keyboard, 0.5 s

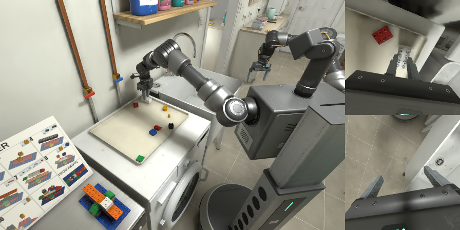R 607 592 1141, 0 100 0, -99 0 -15, 110. L -152 680 1017, 0 100 1, 49 -1 87, 25. Base. Camera 733, 2 63 77, 100 -3 0

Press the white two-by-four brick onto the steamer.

L> d14 r29 s115 q29 x25
